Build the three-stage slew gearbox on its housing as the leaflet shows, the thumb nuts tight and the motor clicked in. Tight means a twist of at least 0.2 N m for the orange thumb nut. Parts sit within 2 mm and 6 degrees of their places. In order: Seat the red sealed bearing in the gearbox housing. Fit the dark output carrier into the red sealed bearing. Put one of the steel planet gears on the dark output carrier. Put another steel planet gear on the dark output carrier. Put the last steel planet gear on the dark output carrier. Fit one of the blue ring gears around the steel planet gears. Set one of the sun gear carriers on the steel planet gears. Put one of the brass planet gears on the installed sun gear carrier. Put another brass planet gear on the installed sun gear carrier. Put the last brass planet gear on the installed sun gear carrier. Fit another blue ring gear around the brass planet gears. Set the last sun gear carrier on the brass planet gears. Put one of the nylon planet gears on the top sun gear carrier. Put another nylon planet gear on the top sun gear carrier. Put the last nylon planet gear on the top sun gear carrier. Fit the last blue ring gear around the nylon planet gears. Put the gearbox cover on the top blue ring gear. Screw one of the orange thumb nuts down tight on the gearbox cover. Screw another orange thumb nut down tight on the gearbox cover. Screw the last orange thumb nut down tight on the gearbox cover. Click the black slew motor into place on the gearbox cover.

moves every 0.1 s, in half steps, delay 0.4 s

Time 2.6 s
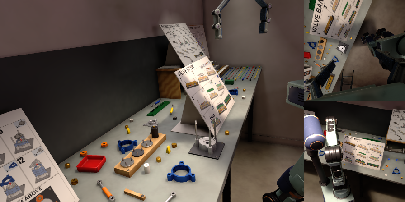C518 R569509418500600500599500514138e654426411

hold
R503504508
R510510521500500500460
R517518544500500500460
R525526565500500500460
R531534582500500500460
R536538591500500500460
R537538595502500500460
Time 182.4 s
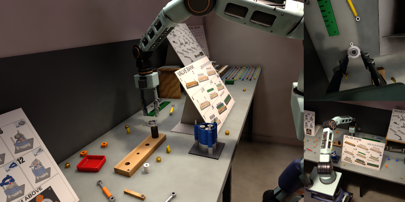C518 R487586474501600498589499455048e538477414

hold
hold
hold
hold
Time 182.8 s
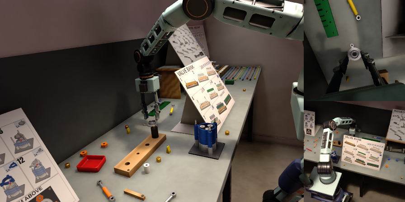C518 R487590474500600499589500454048e536480414

R500512500
R499524498
R499526498
R500520500
R500510500
R500504500
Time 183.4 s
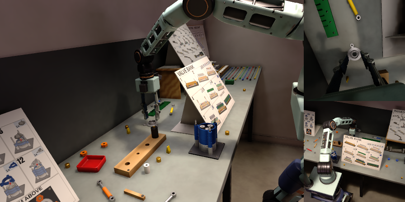C518 R487590474500600499589500454048e536480414

hold
R500502500500500500460
R500500500500500500460
R500500500500500500460
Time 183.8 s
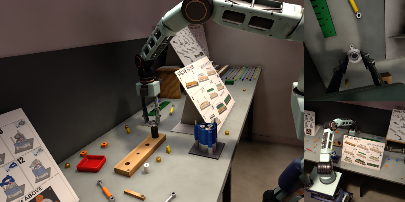C518 R487595474500600499589500454048e535483415

R500500500500500500463
hold
hold
R500482500
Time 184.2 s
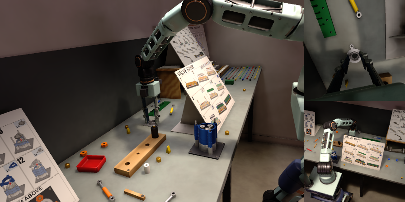C518 R487595474500600499589500454036e535483415

R500462500
R499434498500494500500
R502414492500484500500
R507404474500474500500
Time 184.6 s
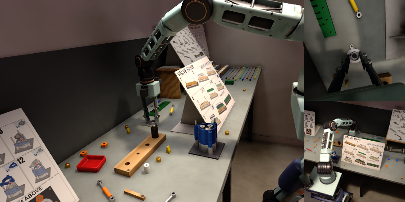C518 R487595474500600499589500454036e535483415

R514410451499464498500
R520428426501456497500
R528448409501450497500
R534466399499446498500
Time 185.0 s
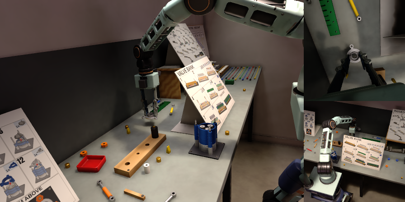C518 R487582473499600500591500459036e538475413

R538478394499444498500
R544484397499442498500
R552484402499440498500
R564484410499440498500
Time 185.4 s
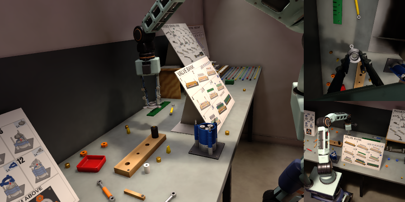C518 R492566459499600500599501489036e547458402

R573484417499442498500e574450471
R582484423498444497500
R587486432498448497500
R591490438499454498500
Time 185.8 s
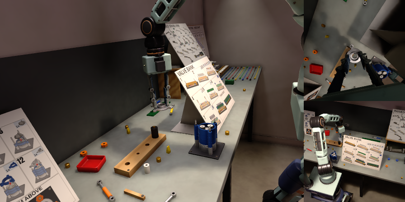C518 R501562437499600500595501532036e560444393

R591498441499460498500
R577514450499468498500
R557532462498476497500
R528536480498486497500
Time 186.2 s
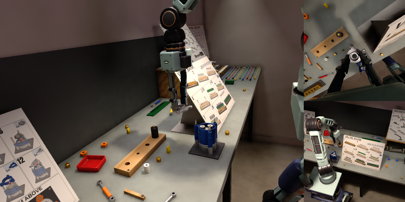C518 R519559420500600500573501568036e578434388

R510532494
R502518499
R500508500
hold
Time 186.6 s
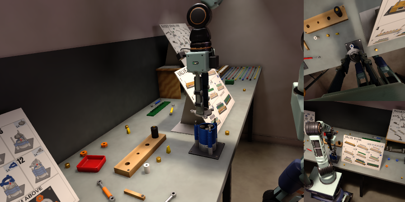C518 R535562409500600499554501584036e591429388

hold
hold
hold
hold
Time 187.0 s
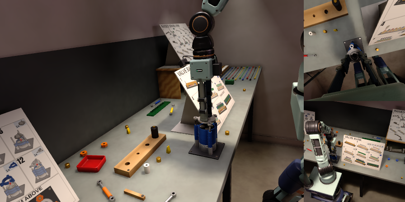C518 R536567408501600499552501586036e588430388

R500506500501500502500
R500514500
R500518500
R501520502
R501522502
R500520500
R500512500
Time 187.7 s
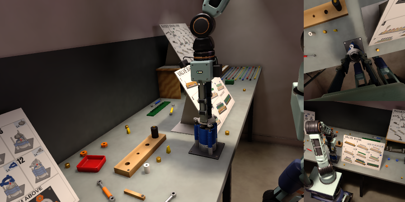C518 R536568408500600499552501586036e587430388

hold
hold
R500502500500500500510
R500502500500500500508
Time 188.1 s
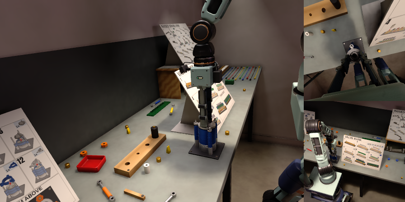C518 R536573409500600499552501586036e582432388

hold
hold
hold
hold
